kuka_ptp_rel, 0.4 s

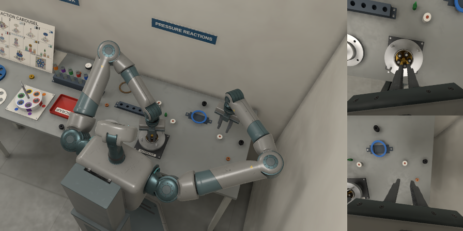R joints 120 55 -105 110 -71 94 -124, 537 -320 201, -1 0 -100, -4 -100 0, 36. L joints 120 11 -108 133 105 -62 141, 354 -1 93, 0 0 -100, 44 -90 0, 14. Torso joints 585. Base. Camera -421 -423 1623, 52 21 -83, 46 -89 6

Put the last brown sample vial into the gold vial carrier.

R: PTP_REL {A1 -0.04, A2 -0.04, A3 -0.01, A4 -0.10, A5 0.00, A6 0.00, A7 -0.06}
L: PTP_REL {A1 -0.55, A2 -0.28, A3 -0.55, A4 0.09, A5 -0.99, A6 0.30, A7 0.53}
L: GRIP(8.7)
